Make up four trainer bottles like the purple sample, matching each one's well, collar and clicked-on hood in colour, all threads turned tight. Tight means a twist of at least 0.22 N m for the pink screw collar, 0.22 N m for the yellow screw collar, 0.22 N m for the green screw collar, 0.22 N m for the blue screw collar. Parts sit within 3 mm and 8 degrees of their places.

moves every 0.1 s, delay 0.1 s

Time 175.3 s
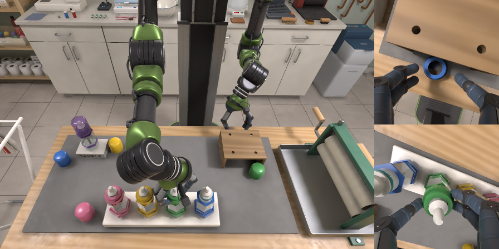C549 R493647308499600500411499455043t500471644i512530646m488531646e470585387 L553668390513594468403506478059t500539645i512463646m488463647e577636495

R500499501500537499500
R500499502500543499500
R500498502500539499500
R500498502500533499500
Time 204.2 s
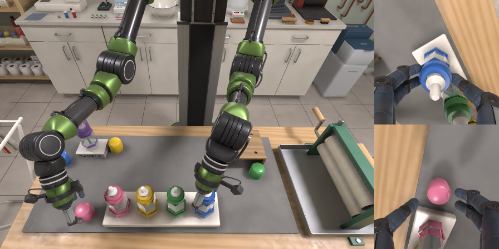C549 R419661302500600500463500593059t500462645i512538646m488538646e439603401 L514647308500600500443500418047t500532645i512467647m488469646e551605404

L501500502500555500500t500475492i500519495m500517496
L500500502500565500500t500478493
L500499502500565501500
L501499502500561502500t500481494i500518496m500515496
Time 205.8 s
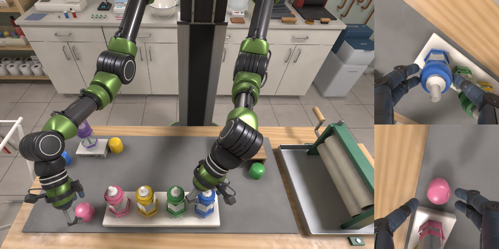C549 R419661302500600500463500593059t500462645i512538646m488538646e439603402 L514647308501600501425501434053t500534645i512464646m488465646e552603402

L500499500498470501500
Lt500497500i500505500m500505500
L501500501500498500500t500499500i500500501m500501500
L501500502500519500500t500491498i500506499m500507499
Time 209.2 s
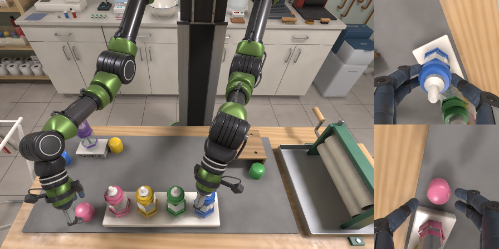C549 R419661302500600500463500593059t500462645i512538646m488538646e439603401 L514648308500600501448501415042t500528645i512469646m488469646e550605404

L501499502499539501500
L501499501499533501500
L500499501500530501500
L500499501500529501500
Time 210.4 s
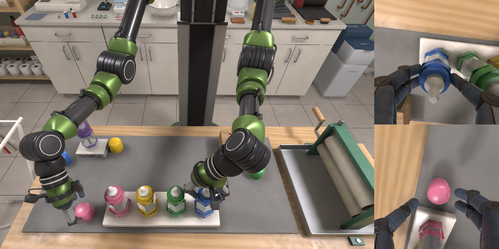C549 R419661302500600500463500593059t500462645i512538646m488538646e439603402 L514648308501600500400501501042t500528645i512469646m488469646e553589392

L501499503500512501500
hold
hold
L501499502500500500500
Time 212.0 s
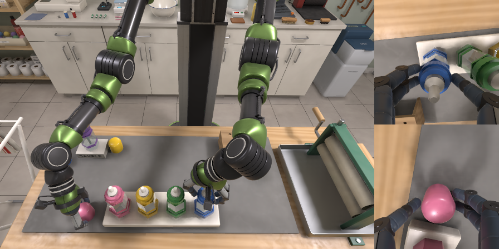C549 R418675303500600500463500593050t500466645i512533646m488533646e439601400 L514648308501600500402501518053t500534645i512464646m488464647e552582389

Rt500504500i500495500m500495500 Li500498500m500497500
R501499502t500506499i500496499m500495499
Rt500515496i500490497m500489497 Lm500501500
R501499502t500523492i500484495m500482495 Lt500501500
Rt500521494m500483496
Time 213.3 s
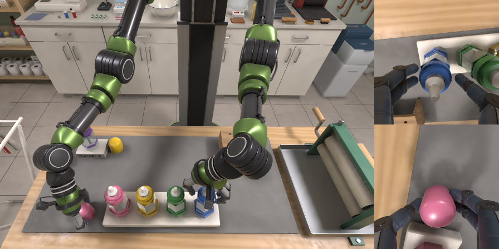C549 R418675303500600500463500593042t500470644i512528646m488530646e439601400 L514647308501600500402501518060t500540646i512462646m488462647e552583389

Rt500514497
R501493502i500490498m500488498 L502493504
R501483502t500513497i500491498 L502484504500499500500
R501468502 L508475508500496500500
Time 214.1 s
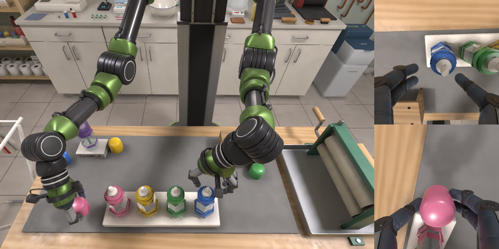C549 R419657303500600499463500593042t500470645i512528646m488530646e440604402 L521637314501600500400501506060t500540646i512462646m488462647e557598397

R525434505501504500500 L559487550500471501500
R539438507501505500500t500513497i500491498 L563489553501470500500
R551443508501507500500m500488497 L564489554501469500500
R556448509500508500500 L565489554501468500500
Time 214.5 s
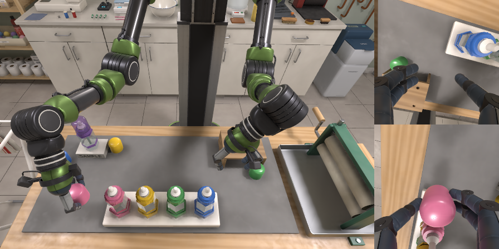C549 R429638304500600500468500595042t500470645i512528646m488530646e444605402 L539633329500600499403500475060t500540646i512462646m488462647e566616412

R556456509500508500500 L565489554501468500500
R551469508500508500500t500512497 L565490554501468500500
R538495506 L564490553501468500500
R524517504 L564490553501468500500
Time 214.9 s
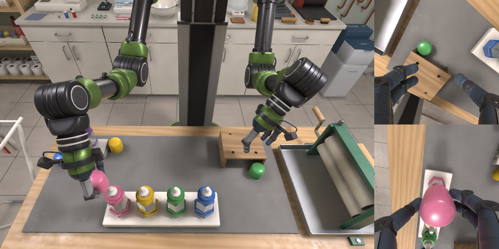C549 R445627307500600499476500597042t500470645i512528646m488530646e452607402 L559630346499600499418499443060t500540646i512462646m488462647e574626426

R512529503 L563489553501468500500
R504528502500501500500 L563489553501469500500
R501520502 L563490552501469500500
L560490550501470499500
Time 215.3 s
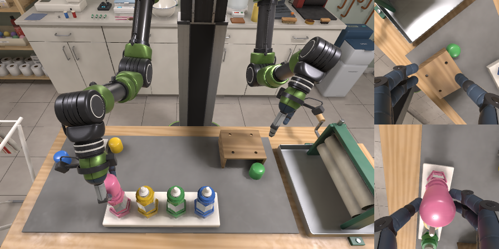C549 R447636307500600500477500597042t500470645i512528646m488530646e454610405 L579627363499600499441499419060t500540646i512462646m488462647e579632438

L551492542501475499500
L539494532501481499500
L524496520501488499500
hold
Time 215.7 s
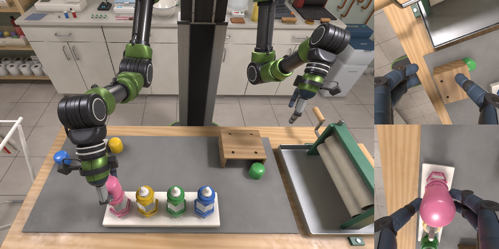C549 R448637307500600500477500597042t500470645i512528646m488530646e454611405 L593624374499600499462499408060t500540646i512462646m488462647e582634445

hold
L501499502500499500500
R500499501
hold
hold
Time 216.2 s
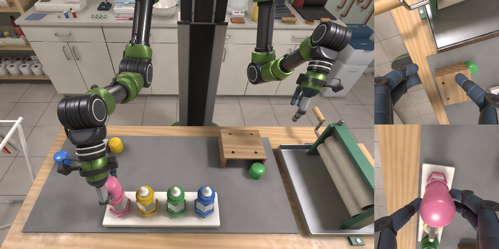C549 R447637307500600500477500597042t500470645i512528646m488530646e454611405 L594624375499600500464499407060t500540646i512462646m488462647e582634445

hold
L500500500
R499500501 L499500499
hold
L499500500
hold
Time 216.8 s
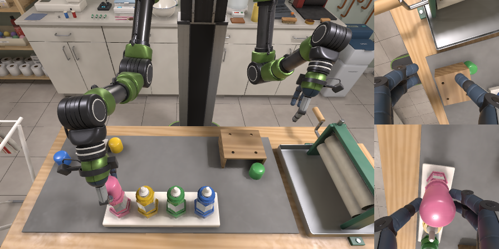C549 R447637307500600500477500597042t500470645i512528646m488530646e454611405 L593624374499600500464499407060t500540646i512462646m488462647e582634445

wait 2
R499499501
R498499501
R498501500500500499500
R499503501
R499504501
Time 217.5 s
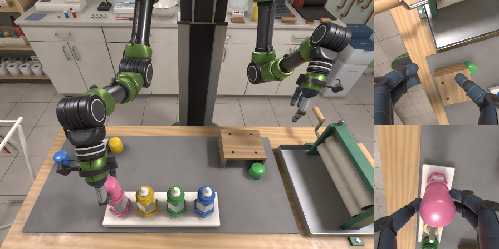C549 R447637307500600500477500597042t500470645i512528646m488530646e453610405 L593625374499600500464499407060t500540646i512462646m488462647e582634445

R500505501
R500506501
R500506501
R500506501
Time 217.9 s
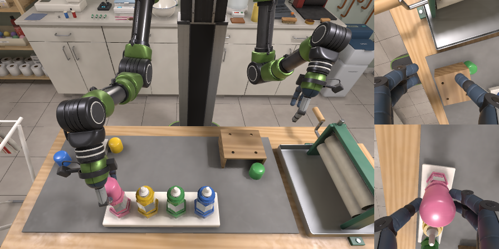C549 R447639307500600500477500597042t500470645i512528646m488530646e453611406 L593625374499600500464499407060t500540646i512462646m488462647e582634445

R500506501
R500506501
R500506502
R500505501
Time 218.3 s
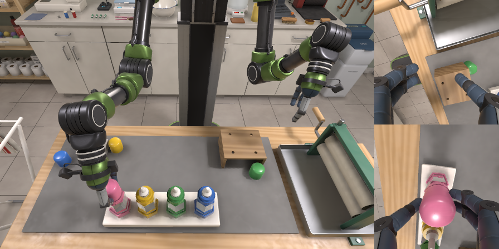C549 R447641307500600500477500597042t500470645i512528646m488530646e454611406 L593625374499600500464499407060t500540646i512462646m488462647e582634445

R500506501
R500507501
R500509501
hold
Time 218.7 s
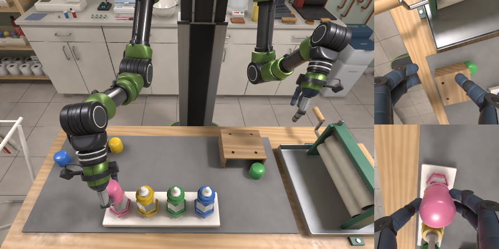C549 R447642307500600500477501597042t500470645i512528646m488530646e454611406 L594624374499600500464499407060t500540646i512462646m488462647e582634445

Rt500513497i500490498m500487498
R499500500t500514497
R499500501
Ri500489498m500486497
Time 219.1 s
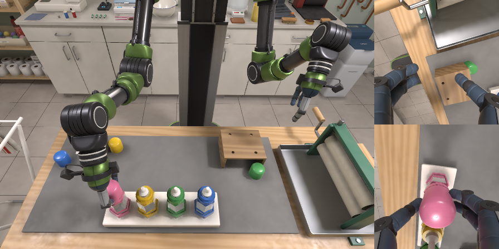C549 R447642307500600500477500597042t500470644i512528646m488530646e454611406 L594625374499600500464499407060t500540646i512462646m488462647e582634445

hold
hold
hold
R500499501
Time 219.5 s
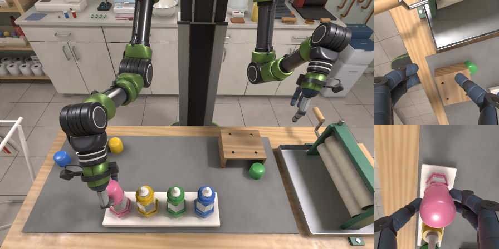C549 R447642307500600500477500597042t500470645i512528646m488530646e454611406 L593625374499600500464499407060t500540646i512462646m488462647e582634445

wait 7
Ri500490498m500487498
Rt500507499i500495499m500494499
R500501502t500499500i500501500m500501500
Rt500498500i500502500m500502500
Rt500497500i500503500m500503500
Rt500497500i500504500m500504500
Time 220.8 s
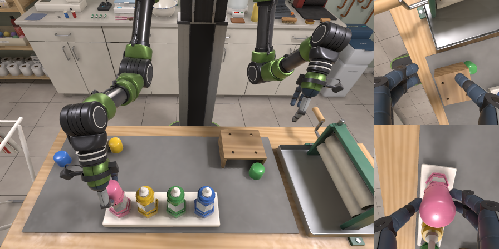C549 R447642307500600500477500597045t500469645i512530646m488532646e454612406 L593625374499600500464499407060t500540646i512462646m488462647e582634445

Rt500494500i500507500m500505500
hold
R500499501
hold
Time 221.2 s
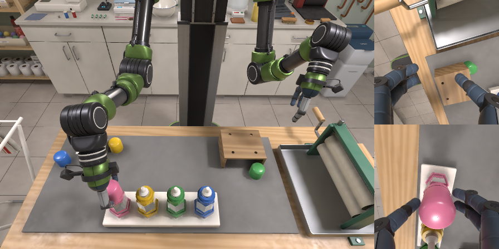C549 R447642307500600500477500597055t500463645i512535646m488536646e454612407 L593625374499600500464499407060t500540646i512462646m488462647e582634445

hold
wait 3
R500498501
R500490501
R500479501
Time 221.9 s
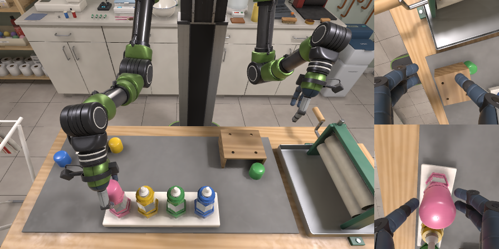C549 R447642307500600500477500597058t500462645i512537646m488537646e454612406 L593625374499600500464499407060t500540646i512462646m488462647e582634445

R498463503
R495450505500499500500
R484456513500496500500
R469476523500491500500
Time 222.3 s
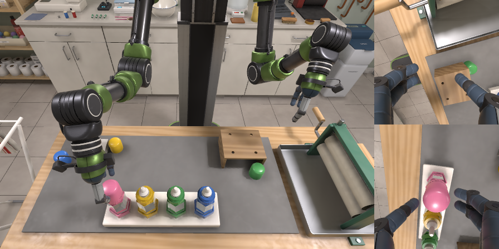C549 R445629308500600499476501597058t500462645i512537646m488537646e452609404 L593625374499600500464499407060t500540646i512462646m488462647e582634445

R454502534501487500500
R444521542501484500500
R438531545501482500500
R436536547500481500500
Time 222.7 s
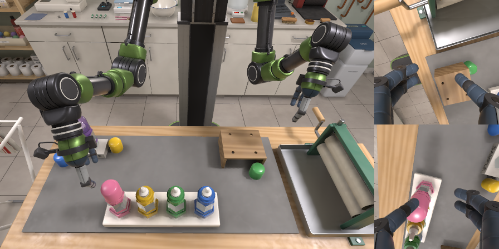C549 R429633319500600500461500592058t500462645i512537646m488537646e444614410 L593625374499600500464499407060t500540646i512462646m488462647e582634445

R436538547500481500500
R437538547500481500500
R437538547500481500500
R437538547500481500500
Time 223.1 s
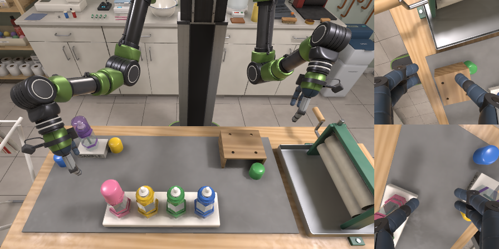C549 R409645333500600500443500582058t500462645i512537646m488537646e436618420 L593625374499600500464499407060t500540646i512462646m488462647e582634445

R437538548500481500500
R437537547500482500500
R443533542500484500500
R454526535500486500500
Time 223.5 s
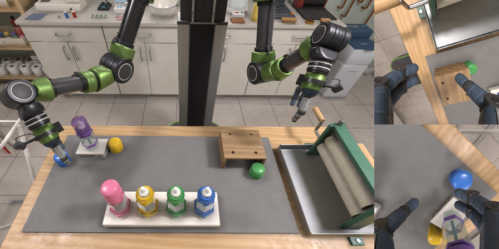C549 R389657347500600500428500569058t500462645i512537646m488537646e427619427 L593625374499600500464499407060t500540646i512462646m488462647e582634445

R469518524
R484509514
R494503506500498501500
R499500503
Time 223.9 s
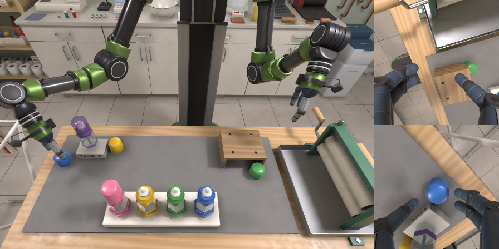C549 R381661353500600500423500563058t500462645i512537646m488537646e424618428 L593624374499600500464499407060t500540646i512462646m488462647e582634445

hold
hold
R501501501
R501510500
R502520499
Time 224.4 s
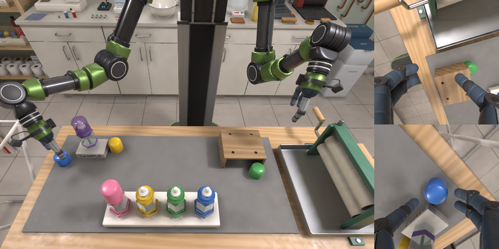C549 R381662353500600500422500563058t500462645i512537646m488537646e424619428 L593625374499600500464499407060t500540646i512462646m488462647e582634445

R502528499500499500500
R502531500t500504500i500496500m500496500
R501528501i500495500m500495500
R501522501500500500500t500505500
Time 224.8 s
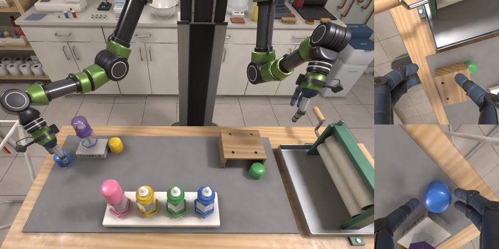C549 R381670353500600500422500562055t500464645i512536646m488536646e424619429 L593625374499600500464499407060t500540646i512462646m488462647e582634445

R500513501t500504500i500495500m500495500
Rt500504500i500496500m500495500
Rt500500501i500500501m500500501
Rt500509499i500494499m500494499
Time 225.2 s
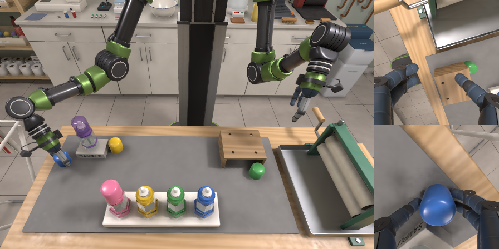C549 R381675353500600500422500562047t500467645i512531647m488531647e424619429 L593625374499600500464499407060t500540646i512462646m488462647e582634445

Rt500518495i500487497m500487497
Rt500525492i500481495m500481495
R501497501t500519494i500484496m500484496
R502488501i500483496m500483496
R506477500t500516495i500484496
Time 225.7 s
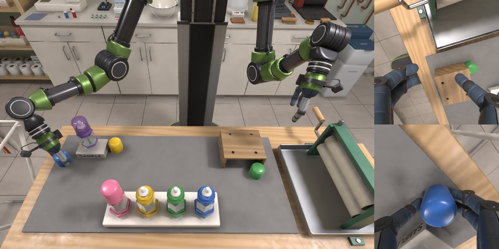C549 R381675353500600500422500563042t500471644i512530646m488530646e424619429 L593625374499600500464500407060t500540646i512462646m488462647e582634445

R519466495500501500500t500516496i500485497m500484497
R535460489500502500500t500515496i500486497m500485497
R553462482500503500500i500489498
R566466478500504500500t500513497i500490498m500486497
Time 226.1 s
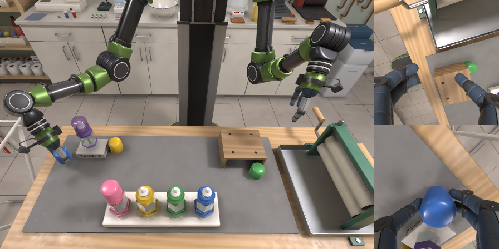C549 R385667351500600500422500563041t500471644i512528646m488530647e427620429 L593624374499600500464500407060t500540646i512462646m488462647e582634445

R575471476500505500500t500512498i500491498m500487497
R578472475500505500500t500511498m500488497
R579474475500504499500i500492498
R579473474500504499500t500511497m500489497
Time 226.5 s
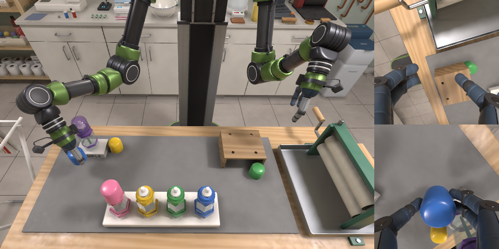C549 R410656343499600500426499567042t500470645i512528646m488530647e439624427 L593625374499600500464500407060t500540646i512462646m488462647e582634445

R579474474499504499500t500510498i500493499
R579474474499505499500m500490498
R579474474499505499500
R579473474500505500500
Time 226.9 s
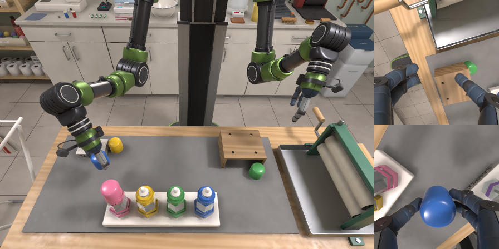C549 R435648334500600500429500571042t500470645i512528646m488530646e448624423 L593625374499600500464500407060t500540646i512462646m488462647e582634445

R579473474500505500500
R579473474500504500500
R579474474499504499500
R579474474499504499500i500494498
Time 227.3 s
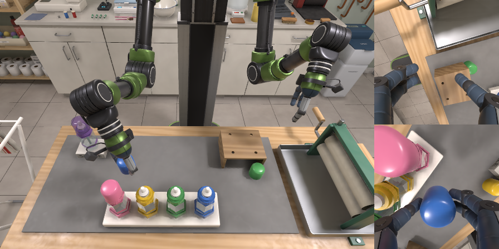C549 R460640326499600501433499574042t500470645i512528647m488530647e458620416 L593625374499600500464500407060t500540646i512462646m488462647e582634445

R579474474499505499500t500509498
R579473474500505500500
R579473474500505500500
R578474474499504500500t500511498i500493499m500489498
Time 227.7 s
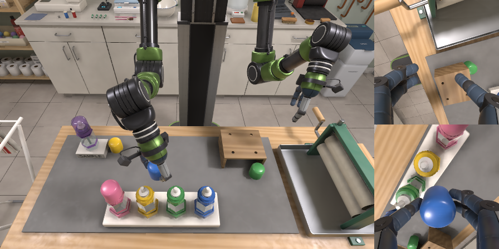C549 R485632318500600501437499578042t500470645i512528646m488530647e469613407 L593625374499600500464499407060t500540646i512462646m488462647e582634445

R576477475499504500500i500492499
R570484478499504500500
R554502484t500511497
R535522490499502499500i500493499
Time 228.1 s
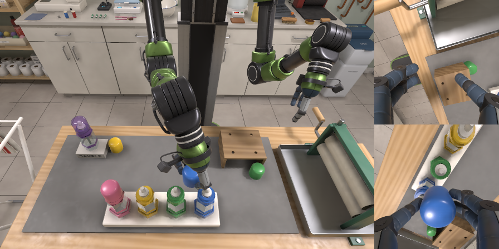C549 R508626310499600501441499580042t500470645i512528646m488530647e481603400 L594625374499600500464499407060t500540646i512462646m488462647e582634445

R518533495t500510498i500494499m500490498
R507533498t500509498
R501523500t500508498
Rm500490498
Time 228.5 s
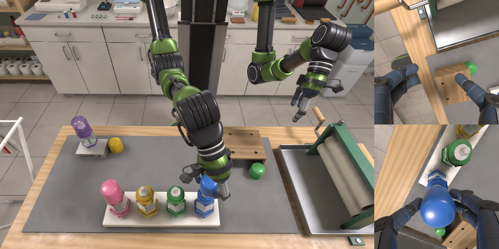C549 R515633308500600500441500581042t500470645i512528647m488530647e482604401 L594625374499600500464499407060t500540646i512462646m488462647e582634445

hold
Rt500509498
hold
hold
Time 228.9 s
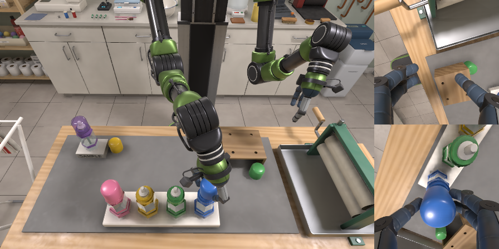C549 R515637308500600500441500581042t500470645i512528647m488530647e482605402 L594625374499600500464499407060t500540646i512462646m488462647e582634445

hold
hold
R498499501
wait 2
R498499501
R496499501
R496500501
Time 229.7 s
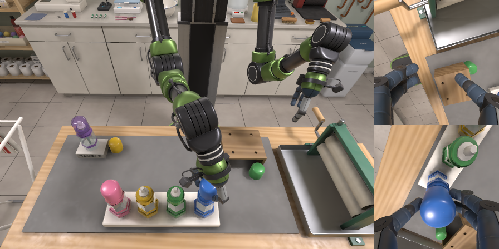C549 R515637307500600500441500581042t500470645i512528647m488530647e482605402 L594625374499600500464499407060t500540646i512462646m488462647e582634445

R497502501
R498504501
R499505501
R499506501
